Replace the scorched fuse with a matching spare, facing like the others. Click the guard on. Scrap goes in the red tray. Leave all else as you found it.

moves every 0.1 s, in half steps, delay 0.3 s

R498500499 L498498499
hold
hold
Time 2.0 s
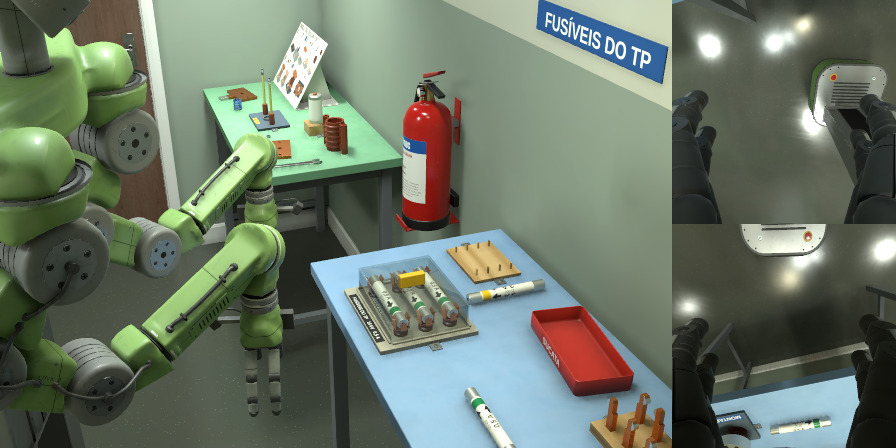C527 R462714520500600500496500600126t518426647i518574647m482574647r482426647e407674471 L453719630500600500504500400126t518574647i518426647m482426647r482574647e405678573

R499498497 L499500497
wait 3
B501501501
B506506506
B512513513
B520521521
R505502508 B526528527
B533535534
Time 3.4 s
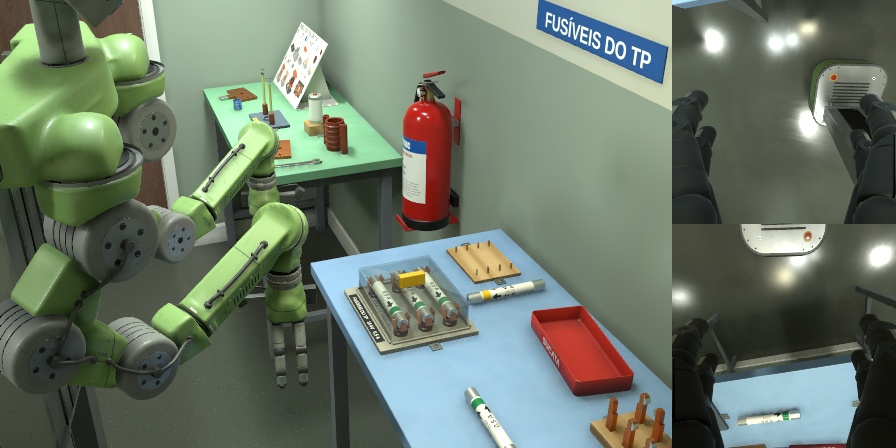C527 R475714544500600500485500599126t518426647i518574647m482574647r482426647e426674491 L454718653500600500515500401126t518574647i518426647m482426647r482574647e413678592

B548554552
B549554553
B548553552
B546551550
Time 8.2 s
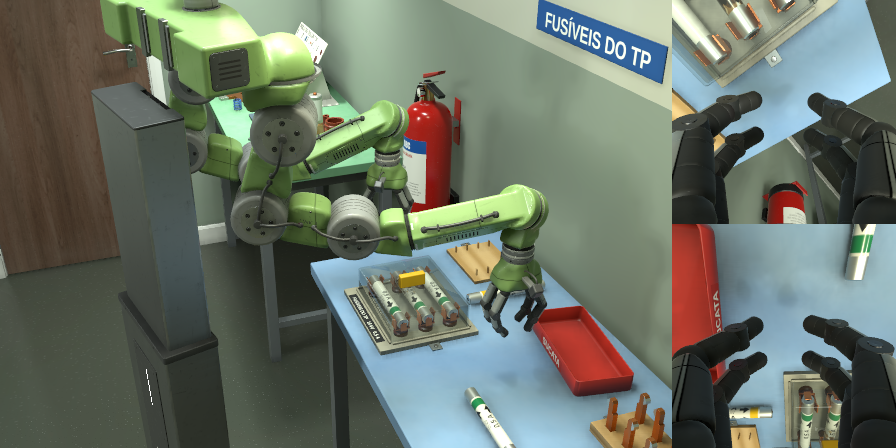C527 R577726574500600501404500471034t518475646i518525646m482525646r482475647e500670574 L523719673499600501407499537039t518528646i518473646m482473646r482527646e449677663

L525500398499562498500
L521506399499562498500
L517512403499560498500
L510516423497550500500
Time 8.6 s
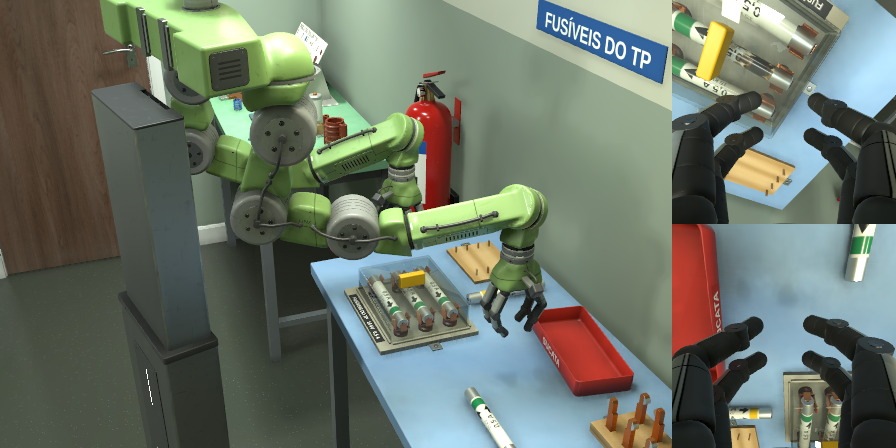C527 R577726574500600501404500471034t518475646i518525647m482525647r482475647e500671574 L531720649500600501437499578039t518528646i518473646m482473646r482528646e456677655

L502514445499536498500
L499510472499520498500
hold
L497498500
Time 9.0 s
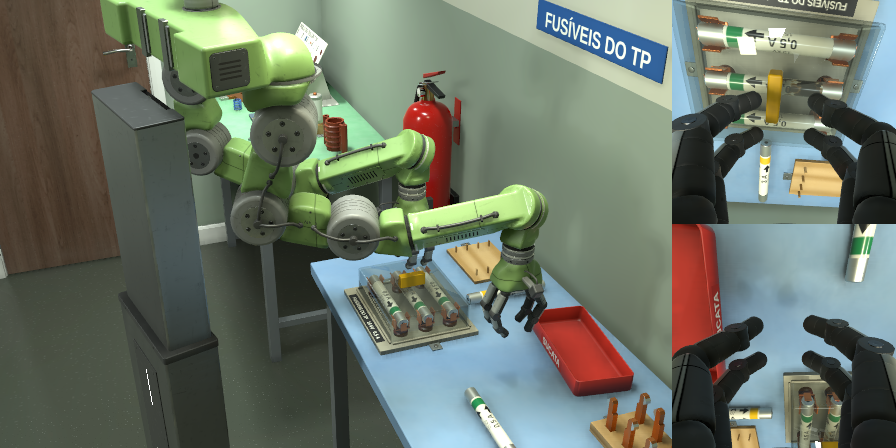C527 R577726574500600501404500471034t518475647i518525647m482525647r482475647e500671574 L533722634500600501466499594039t518528646i518473646m482473646r482528646e460678650

L496498501500498500500
hold
hold
hold
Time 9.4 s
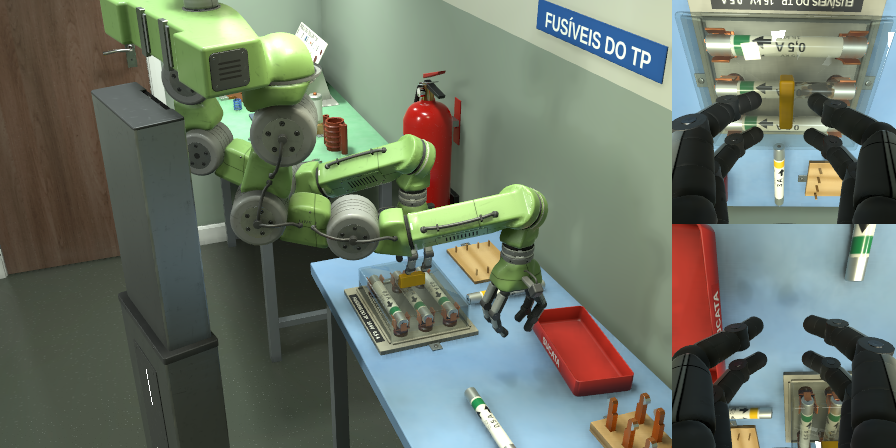C527 R577726574500600501404500471034t518475647i518525647m482525647r482475647e500671574 L533723631500600500472500596039t518528646i518473646m482473646r482528646e460679649

hold
R496496501
R494496502 L495498504
hold
L496498501
hold
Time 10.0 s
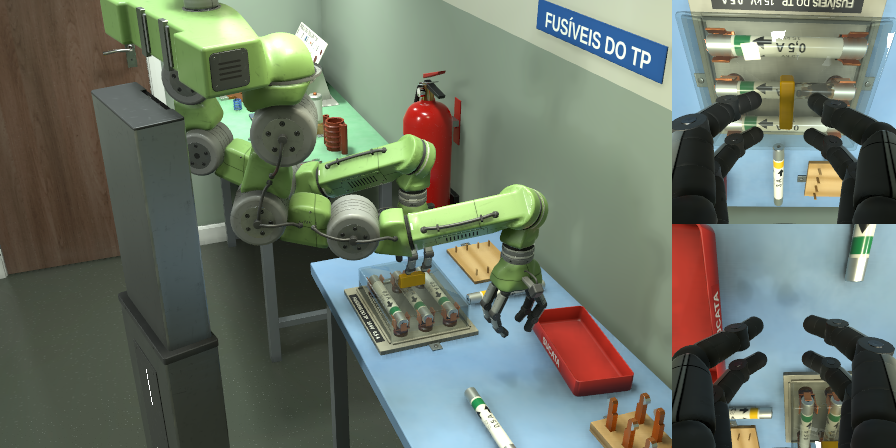C527 R577726574500600501404500471034t518475647i518525647m482525647r482475647e500670574 L533723631500600501471499596039t518528646i518473646m482473646r482528646e460678649

hold
L498522501t500495500i500505500m500505500r500496500
L498546501
L500556503r500496500
L500550503t500496500i500505500m500505500r500496500
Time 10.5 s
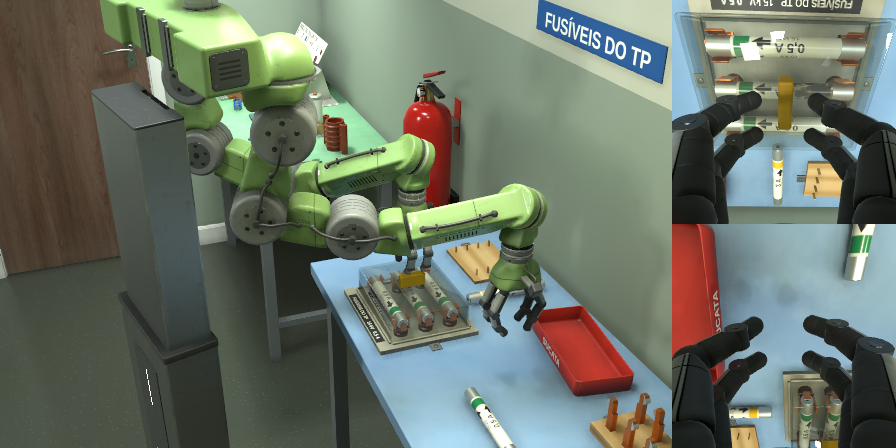C527 R577726574500600501404500471034t518475647i518525647m482525647r482475647e500670574 L533723632500600500471500596039t518528646i518473646m482473646r482527646e460679649

Re503498500 L498532501t500496500i500504500m500504500r500496500e498520501
L497510500499500498500t500496500i500504500m500504500r500496500
Lt500496500i500505500m500505500r500496500
Lt500496500r500496500
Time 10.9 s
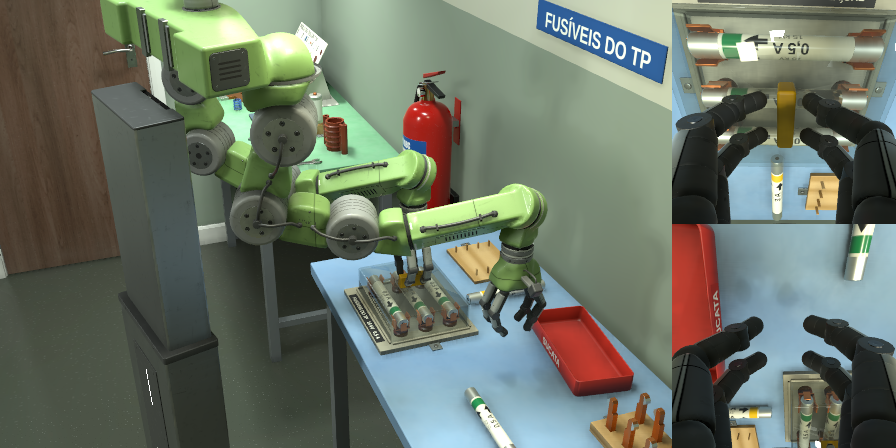C527 R577726574500600501404500471034t518475647i518525647m482525647r482475647e500670574 L534734632500600501471499596027t518522646i518479646m482479646r482523646e459683649

Lt500496500i500505500m500505500r500496500
Lt500498500i500505500m500505500r500496500
Lt500501500i500505500m500505500r500496500
Li500505500m500505500r500501500
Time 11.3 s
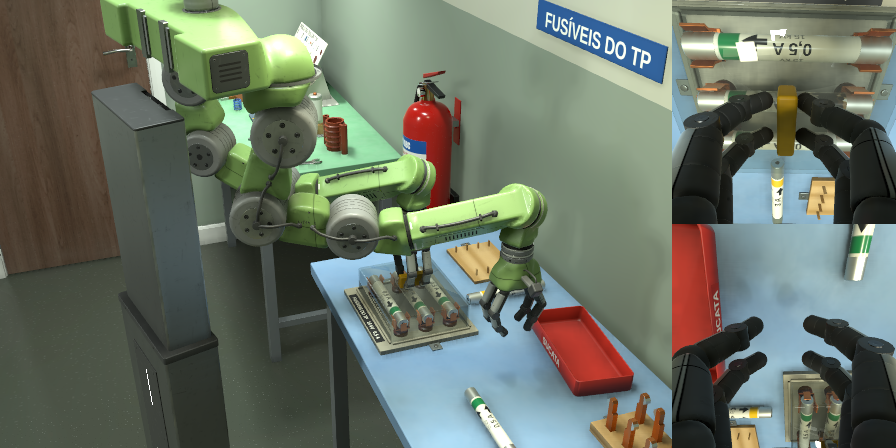C527 R577726574500600501404500471034t518475646i518525647m482525647r482475647e500670574 L534735632500600500471500596017t518517646i518484646m482484646r482518646e459684649

Lt500491496i500512495m500512495r500488495
Lt500473487i500534479m500534479r500464480
Lt500460474i500548457m500548457r500449459
Lt500458470i500551451m500551451r500447452
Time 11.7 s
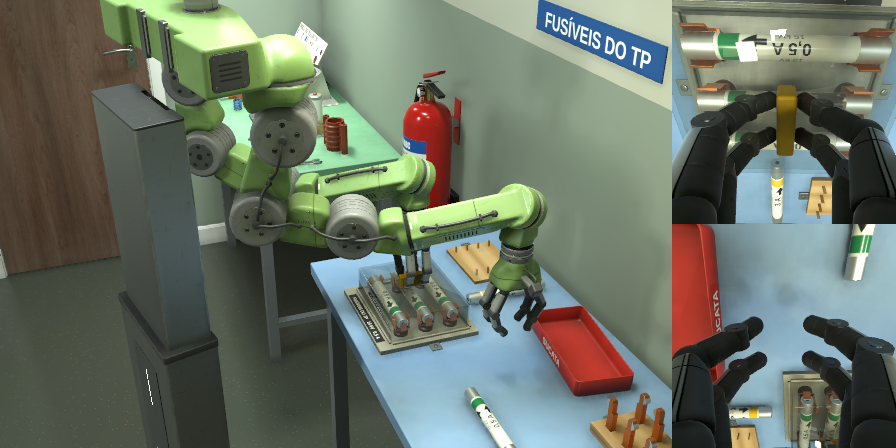C527 R577726574500600501404500471034t518475646i518525647m482525647r482475647e500670574 L534735632500600500471500596014t518517647i518488647m482488647r482517647e459684649

Lr500448453
Lt500460471r500448454
hold
hold
hold
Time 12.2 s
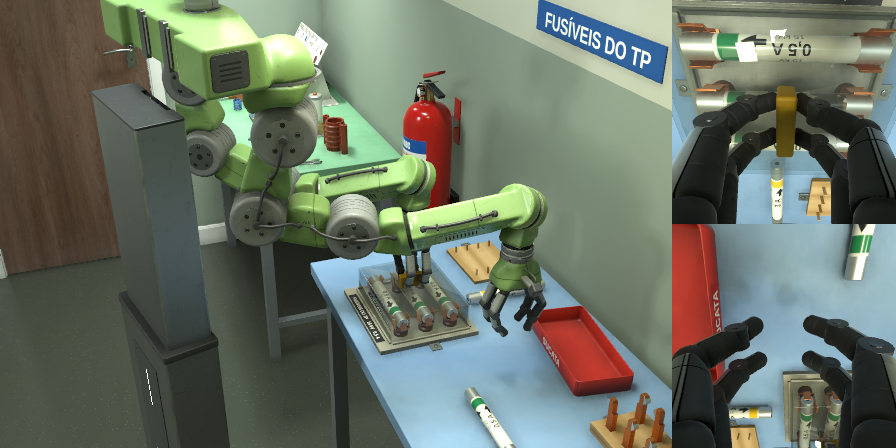C527 R577726574500600501404500471034t518475646i518525647m482525647r482475647e500670574 L534735632500600500471500596008t518514645i518489645m482489645r482514645e459684649

L499494498
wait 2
L497478500
L497460500
L497444500
L496438501
L492428515
R494498505 L486432533
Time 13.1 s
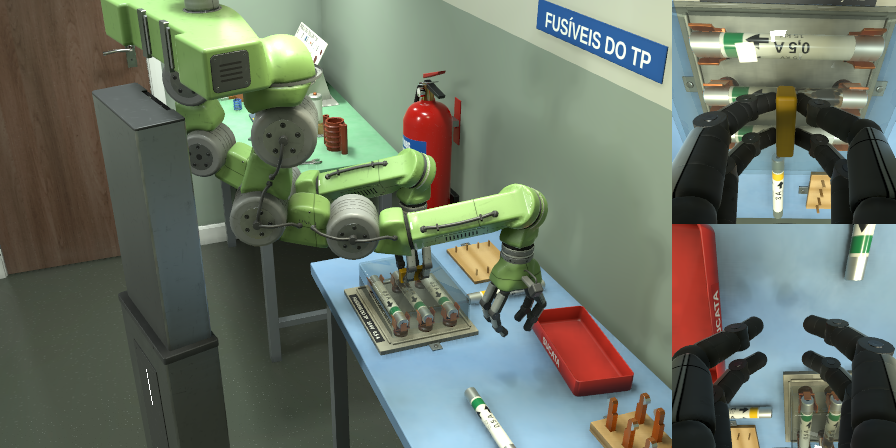C527 R577726574500600501404500471034t518475646i518525647m482525647r482475647e500670574 L534729632500600500471500596008t518514645i518489645m482489645r482514645e460682649

R485500526 L477454565
R474500549 L468482591e469486535
R462502575 L462498605e462494538
R455502592e470522521 L460500609e462492536
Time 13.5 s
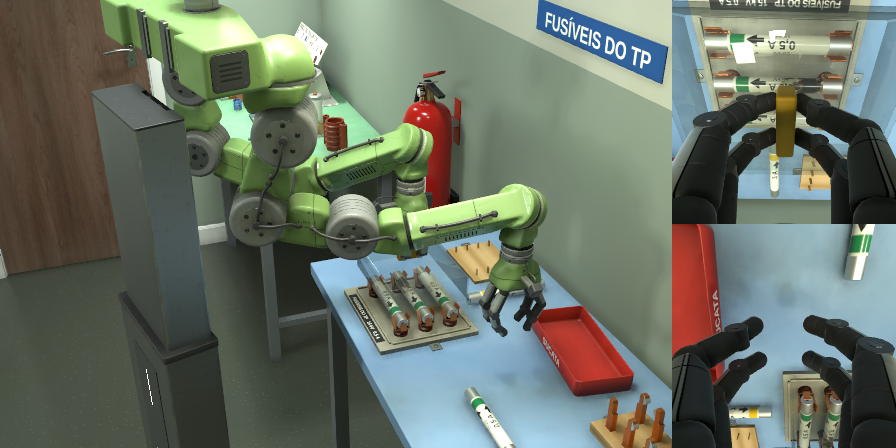C527 R576726576500600501404500471034t518475646i518525647m482525647r482475647e499671574 L532717638501600500471500596008t518514645i518489645m482489645r482514645e458676651

R449506600 L460502606
R451504599500500500500 L463500607
R451506599 L466498604e475496527
R449506597 L465500602
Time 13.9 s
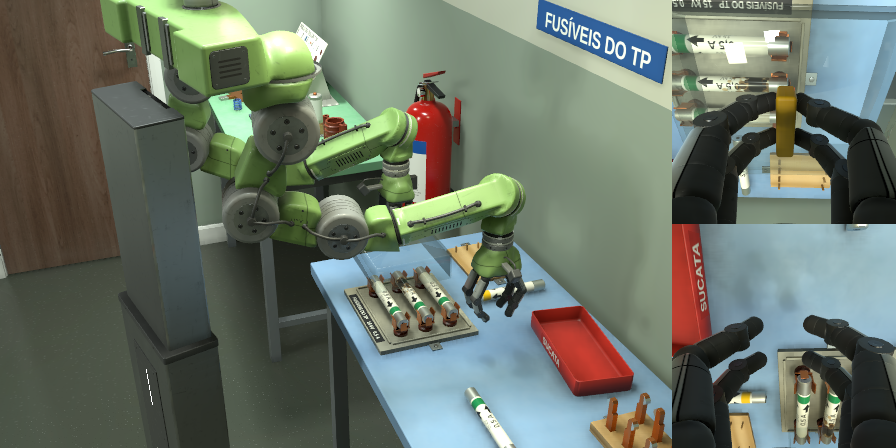C527 R569727590500600500404500471034t518475646i518525647m482525647r482475647e494672577 L525717657500600499471501596008t518513645i518489645m482489645r482514645e452676657

R445506595 L465500602
R438506591 L465500597
R426504583 L469498580
R417504572 L476496558
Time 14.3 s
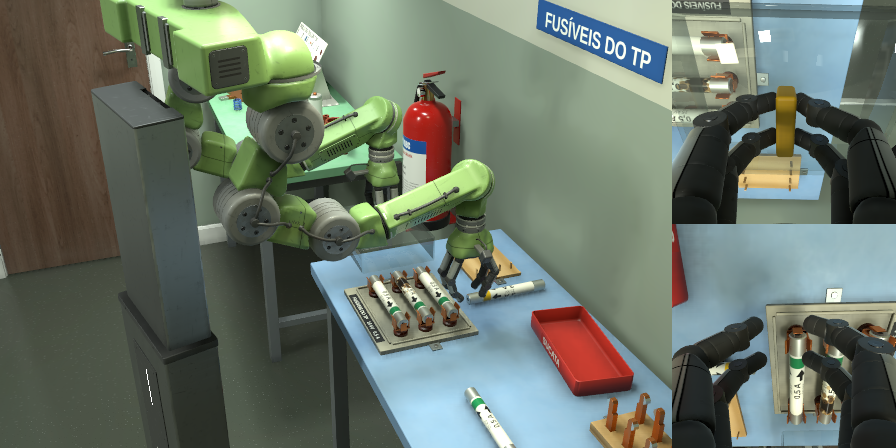C527 R558729613500600500404500471034t518475647i518525647m482525647r482475647e488676581 L518717681500600499471501596008t518513645i518489645m482489645r482514645e445676664

R411514556 L487496530e499492508
R412526542
R436548524
R468566509
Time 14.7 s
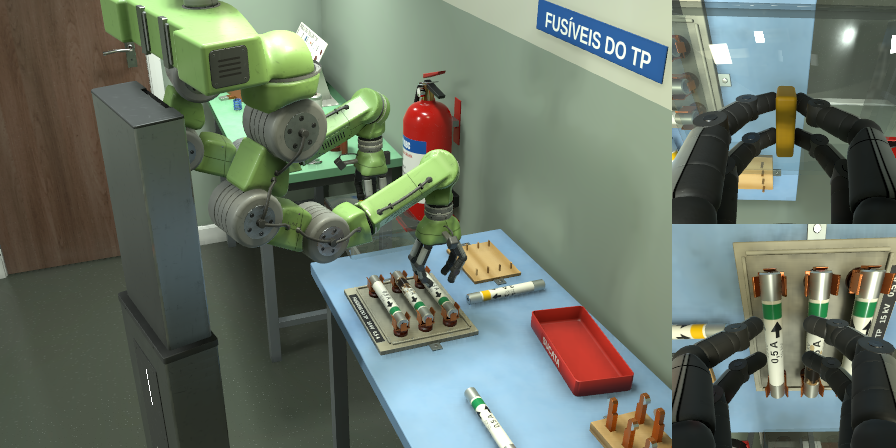C527 R545730627501600500404500471034t518475646i518525647m482525647r482475647e483677582 L513718694500600499471501596008t518513645i518489645m482489645r482514645e444676667

R491564502
R498548501
R500524500
hold
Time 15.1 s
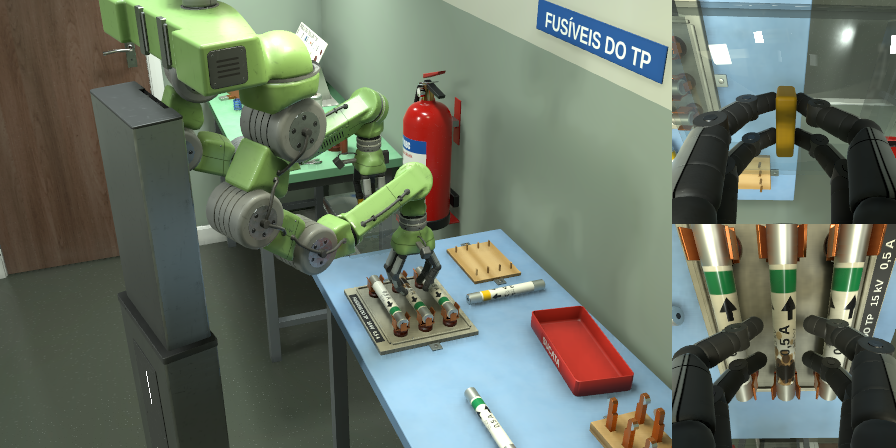C527 R533742632500600500404500471034t518475646i518525647m482525647r482475647e477683579 L513718694500600500471500596008t518513645i518489645m482489645r482514645e444675667

hold
hold
hold
hold
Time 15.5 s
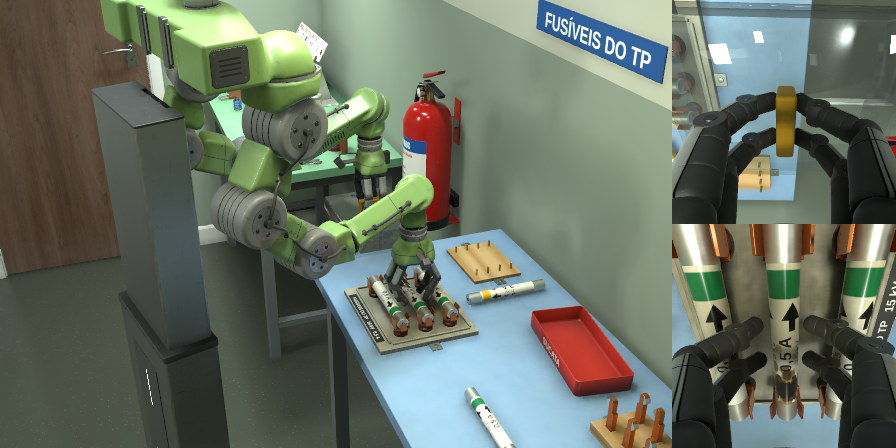C527 R534745632500600500404500471034t518475646i518525647m482525647r482475647e477685579 L513718694500600500471500596008t518513645i518489645m482489645r482514645e443675667

R502500499 L502498499
L502500499
hold
hold
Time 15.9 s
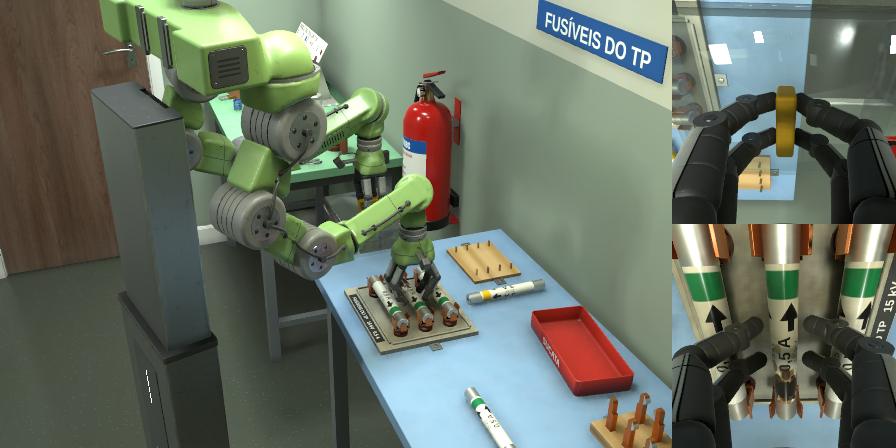C527 R534745632500600500404500471034t518475646i518525647m482525647r482475647e477685579 L513718694500600500471500596008t518513645i518489645m482489645r482514645e444675667

R497498497 L496496498
hold
Rt500505500i500495500m500495500r500505500
R496500498t500511500i500489500m500489500r500511500
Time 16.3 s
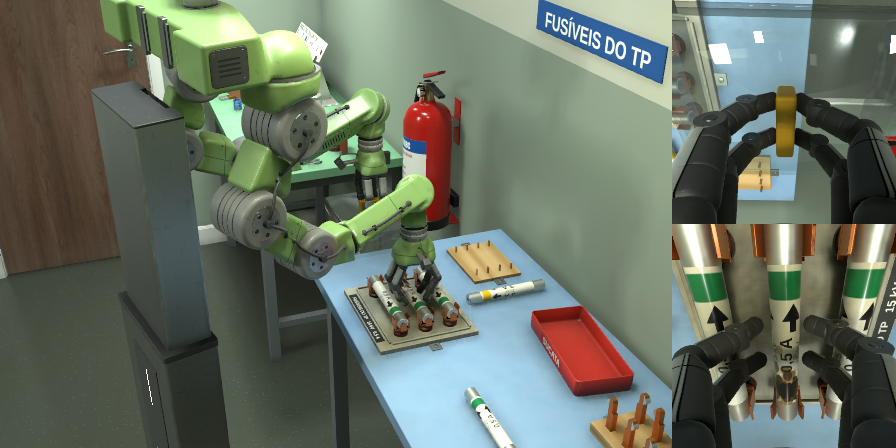C527 R534745632500600500404500471034t518475646i518525647m482525647r482475647e477685579 L514718694500600500471500596008t518513645i518489645m482489645r482514645e444676667

Rt500511497i500484495m500484495r500516495
R496500498t500501500i500499500m500499500r500501500
Rt500513495i500482493m500482493r500518493
Rt500529485i500461478m500461478r500539477
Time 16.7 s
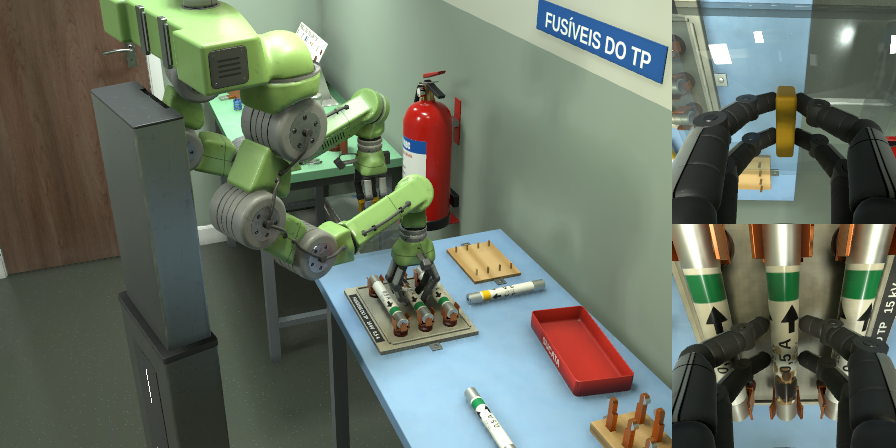C527 R534745632500600500404500471022t518481647i518519647m482519647r482481647e477685579 L513718694500600500471500596008t518513645i518489645m482489645r482514645e444676667

Rt500542472i500446456m500446456r500554456
Rt500542470i500446454m500446454r500554454
R499486498t500541471r500553455
R499462498t500540472i500447455m500447455r500552456
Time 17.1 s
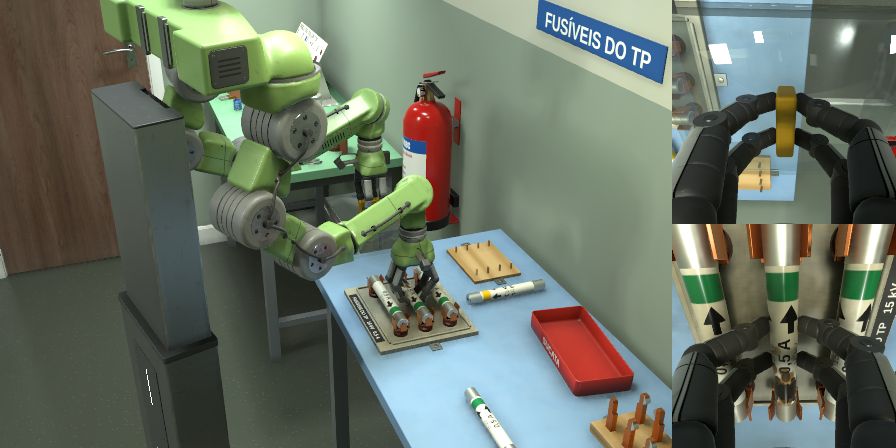C527 R534746632500600500404500471018t518483646i518517646m482517646r482483646e477685579 L513718694500600500471500596008t518513645i518489645m482489645r482514645e444676667

R506438495
R519422489t500540472i500446454m500446454r500553455
R541430475499502498500
R569460461499504498500
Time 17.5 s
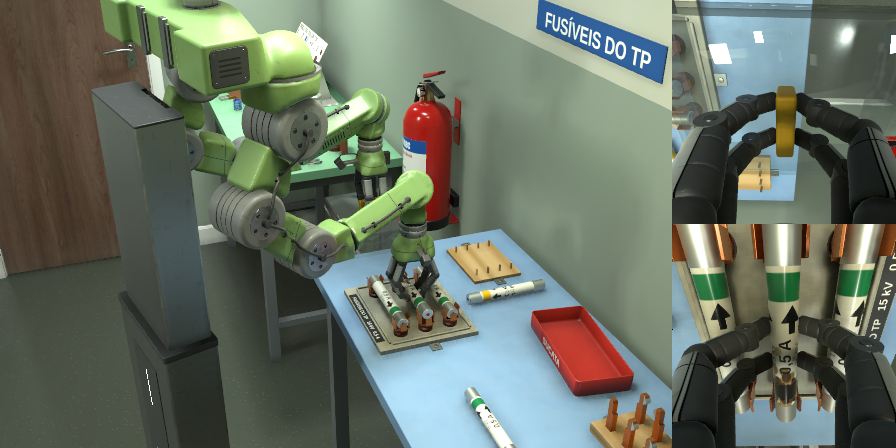C527 R534739631500600500404500471017t518484645i518517646m482517646r482484645e477683579 L513718694500600500471500596008t518513645i518489645m482489645r482514645e444676667

R590486451500506497500
R599498446
R599498446500504497500
R597498447499506496500
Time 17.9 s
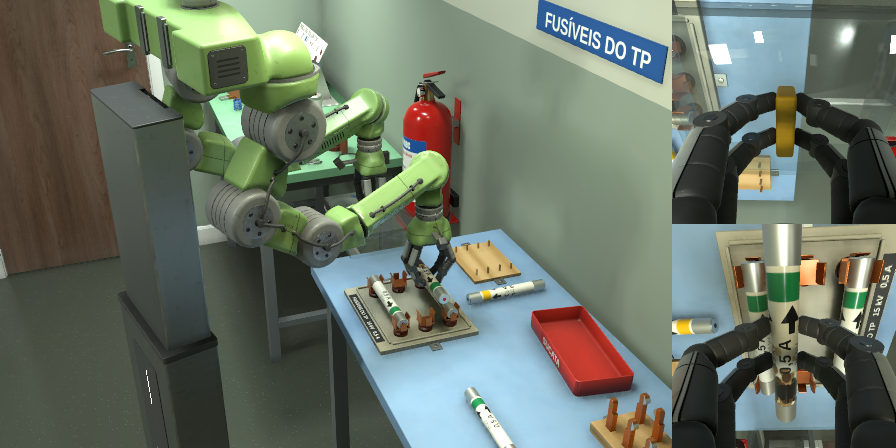C527 R547730625501600500404501473017t518484645i518517646m482517646r482484645e483679582 L513718694500600500471500596008t518513645i518489645m482489645r482514645e444676667

R594498447500506494500
R596498446500504494500
R596498446500504494500
R597498447499504496500
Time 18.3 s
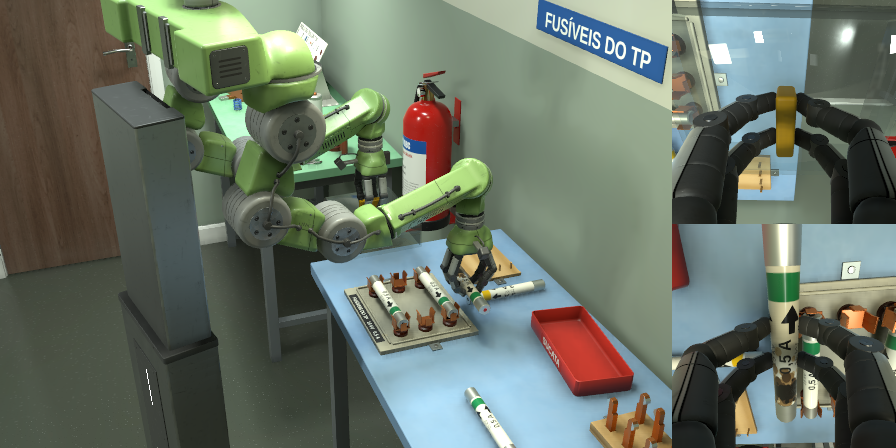C527 R565731615502600500403502477017t518484645i518517646m482517646r482484645e492678583 L514718694500600500471500596008t518513645i518489645m482489645r482514645e444676667

R597498447499506496500
R597498447500506494500
R596498448
R596498448500504494500
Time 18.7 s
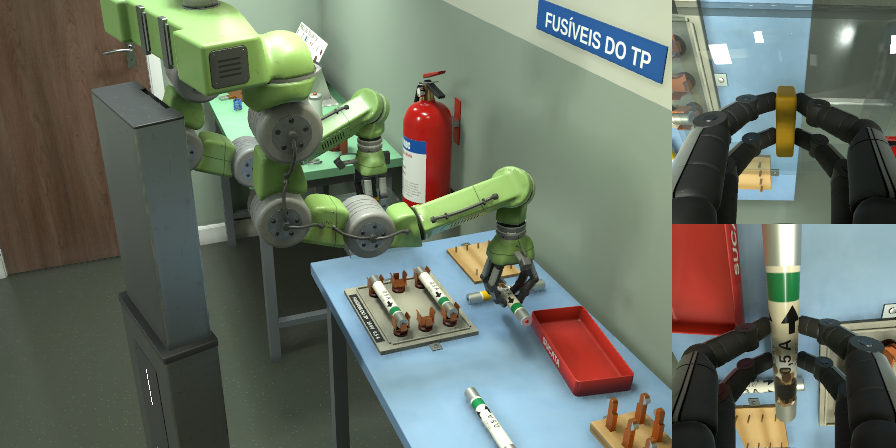C527 R587731603504600500402504480017t518484645i518517646m482517646r482484645e510675584 L513718694500600500471500596008t518513645i518489645m482489645r482514645e443676667

R594504450500506494500
R588516452500506494500
R569528464500504494500
R540538479500504494500
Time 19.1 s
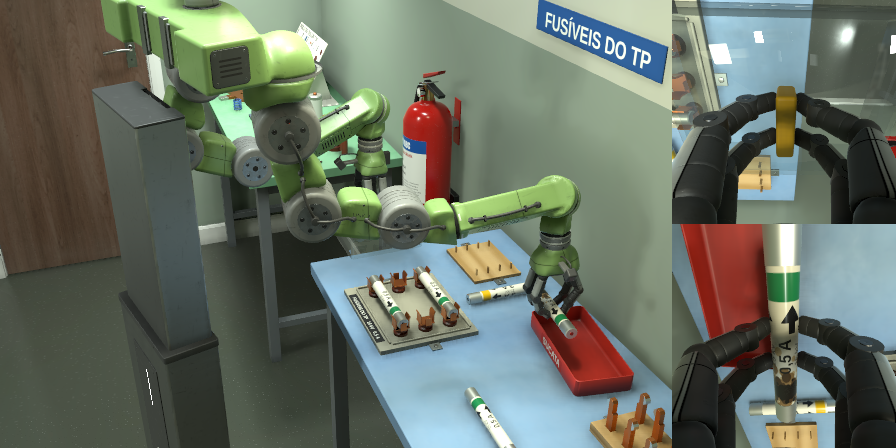C527 R607732593506600501402506483017t518484645i518517646m482517646r482484645e527669581 L514718694500600500471500596008t518513645i518489645m482489645r482514645e443676667

R515532493
R500516500
R496500501500502497500
hold
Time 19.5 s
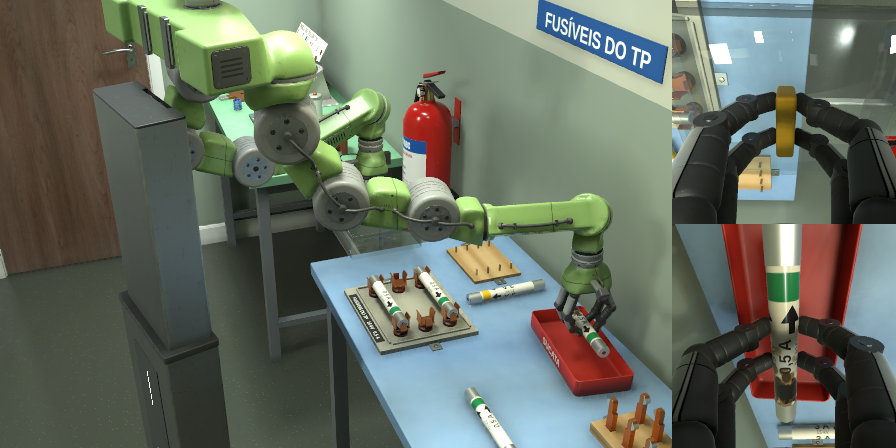C527 R618739587508600501401508486017t518484645i518517646m482517646r482484645e536666580 L514718694500600500471500596008t518513645i518489645m482489645r482514645e443676667

hold
R496516501
R496536501
R494548500
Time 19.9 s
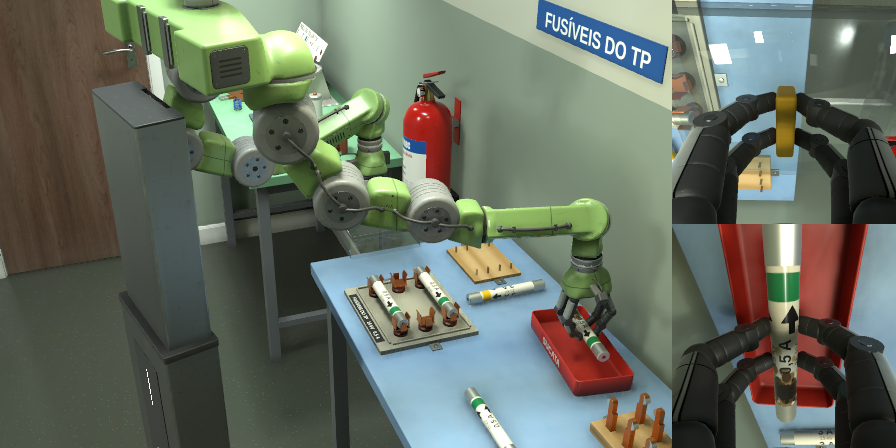C527 R618740587509600501401509487017t518484645i518517646m482517646r482484645e536666579 L513718694500600500471500596008t518513645i518489645m482489645r482514645e443676667

R494542500500502497500
R492536499
R494526500
R496512498
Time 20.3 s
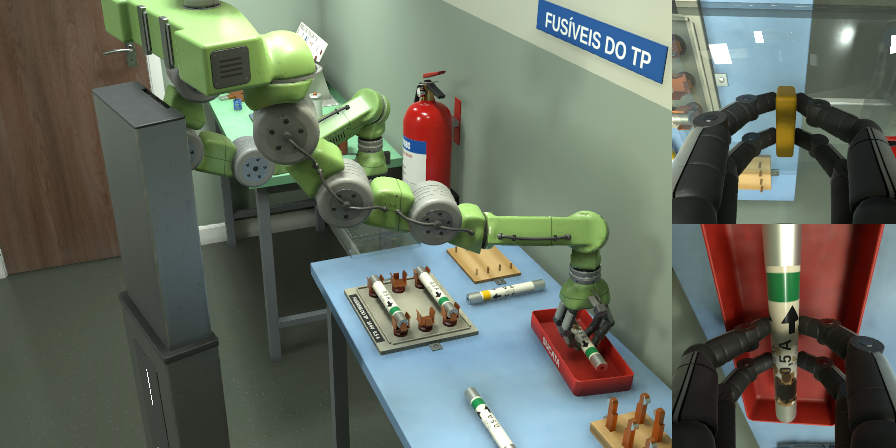C527 R618749587509600501401509487017t518484645i518517646m482517646r482484645e537668580 L514718694500600500471500596008t518513645i518489645m482489645r482514645e443676667

hold
hold
hold
hold
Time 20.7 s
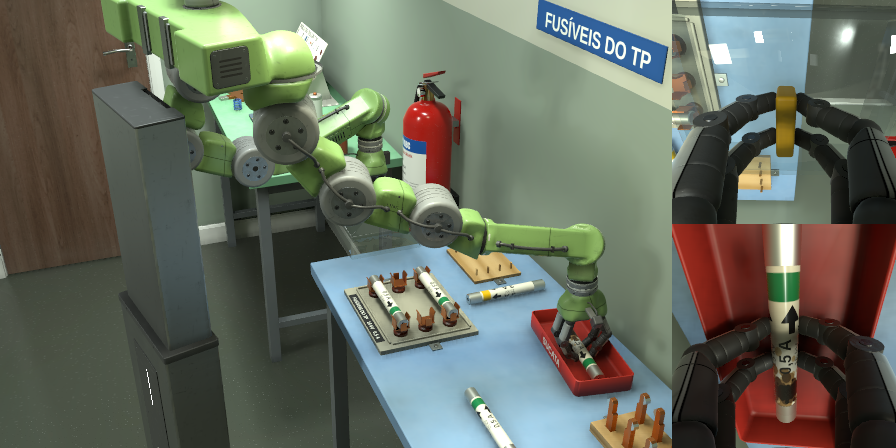C527 R617753587509600501401509488017t518484645i518517646m482517646r482484645e537669579 L514718694500600500471500596008t518513645i518489645m482489645r482514645e443676667

hold
R494494502
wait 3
Rt500532481i500454469m500454469r500544470
Rt500512495i500482493m500482493r500518493
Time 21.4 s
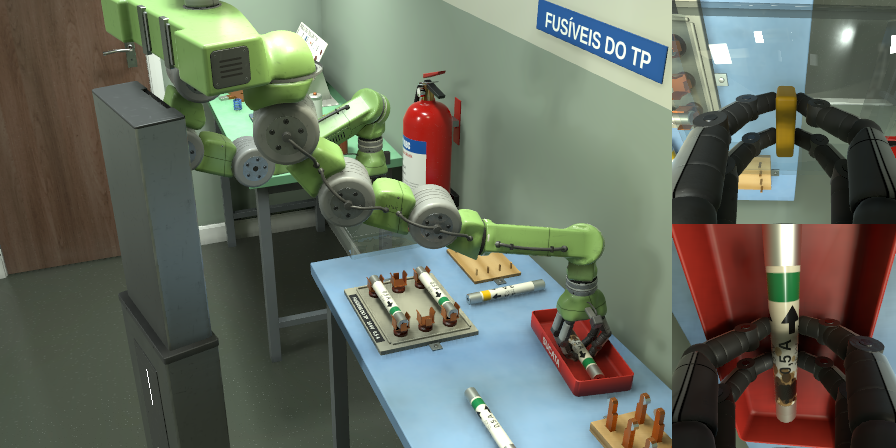C527 R617753587509600501401509488017t518484645i518517646m482517646r482484645e537669580 L514718694500600500471500596008t518513645i518489645m482489645r482514645e443676667

R496496501t500499500i500500501m500500501r500500501
Rt500499500i500501500m500501500r500499500
Rt500499500i500501500m500501500r500499500
Rt500499499i500501499m500501499r500499499
Rt500495499i500505499m500505499r500494499
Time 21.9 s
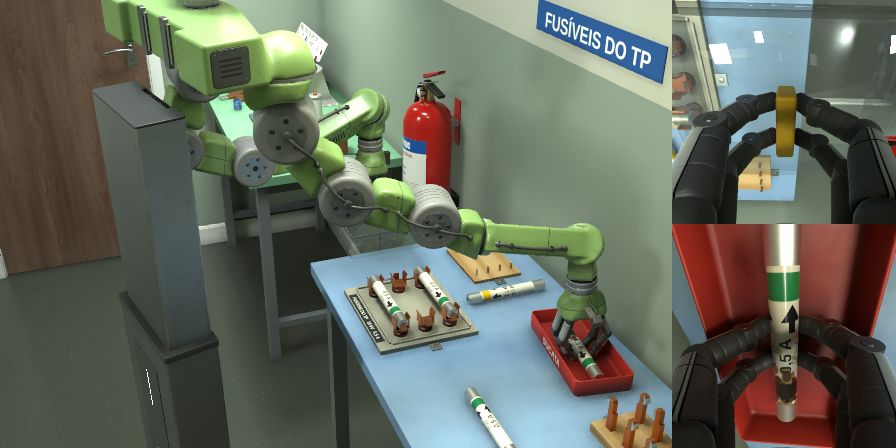C527 R617753587509600501401510488023t518481646i518520647m482520647r482481646e537669580 L514718694500600500471500596008t518513645i518489645m482489645r482514645e443676667

Rt500492501i500507500m500507500r500492500
hold
hold
Ri500501500m500501500
hold
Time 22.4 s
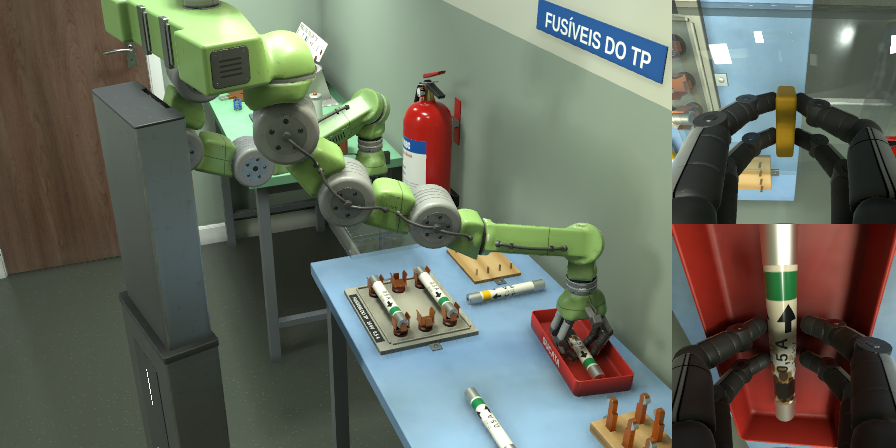C527 R617753587509600501401509488034t518475646i518525646m482525646r482475646e537669580 L514718694500600500471500596008t518513645i518489645m482489645r482514645e443676667

hold
hold
hold
hold
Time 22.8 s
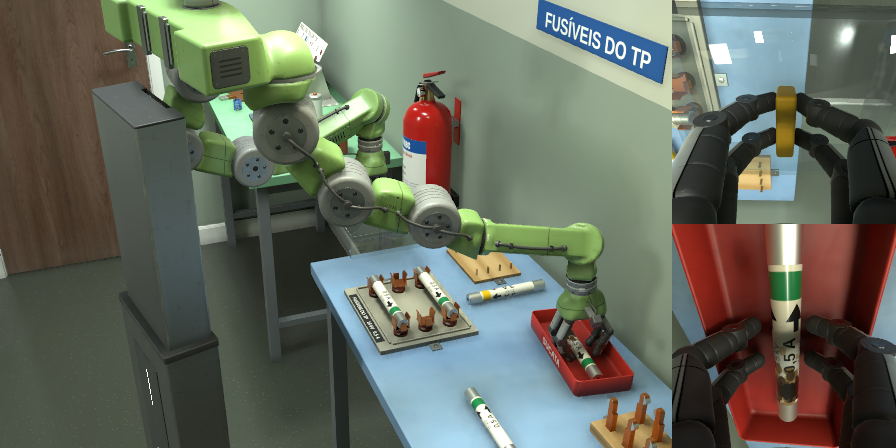C527 R617753587509600501401509488038t518473647i518527646m482527646r482473646e537669580 L514718694500600500471500596008t518513645i518489645m482489645r482514645e443676667

R497494500
R496472498
R494444500
R493416498
R488402492e486476496
R467412471500498503500
R441438451500496506500
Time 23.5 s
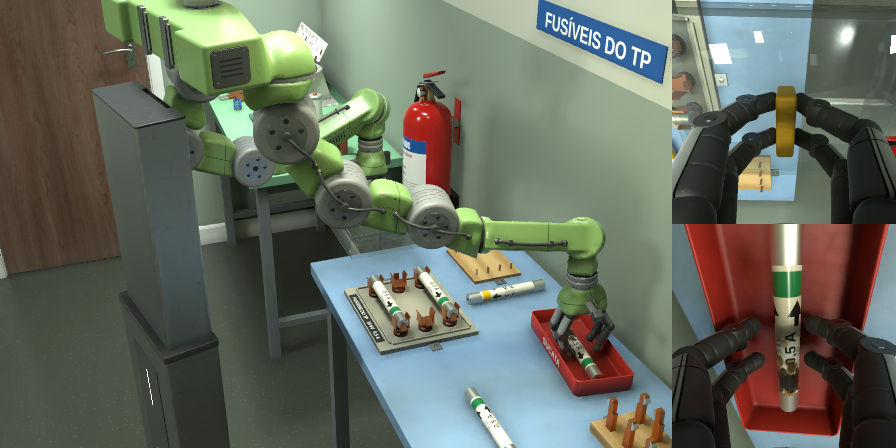C527 R617746587510600501401510488038t518473647i518527646m482527646r482473646e534669579 L514718694500600500471500596008t518513645i518489645m482489645r482514645e443676667

R425468435500494506500
R420488426498494504500
R416498422498494504500
R416500425498494504500
